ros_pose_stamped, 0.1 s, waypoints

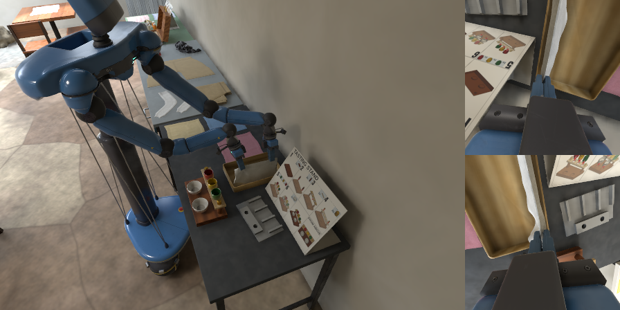R 604 106 964, 31 -7 -95, 65 -71 27, 7. L 731 224 964, 19 -21 -96, -65 71 -28, 5. Base. Camera 996 -855 2015, -31 67 -68, 92 39 -3
right_pose: {position: {x: 0.6037, y: 0.1058, z: 0.9636}, orientation: {x: 0.914, y: 0.371, z: 0.134, w: 0.095}}
right_gripper: {position: 0.0067}
left_pose: {position: {x: 0.7310, y: 0.2241, z: 0.9636}, orientation: {x: -0.360, y: 0.922, z: -0.132, w: 0.049}}
left_gripper: {position: 0.0048}
base: {forward: 0.0000, left: 0.0000, turn_left: 0.000}

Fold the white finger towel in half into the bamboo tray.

right_pose: {position: {x: 0.6035, y: 0.1055, z: 0.9639}, orientation: {x: 0.913, y: 0.373, z: 0.135, w: 0.094}}
right_gripper: {position: 0.0053}
left_pose: {position: {x: 0.7311, y: 0.2243, z: 0.9638}, orientation: {x: -0.359, y: 0.922, z: -0.132, w: 0.051}}
left_gripper: {position: 0.0044}
base: {forward: 0.0003, left: 0.0002, turn_left: -0.001}
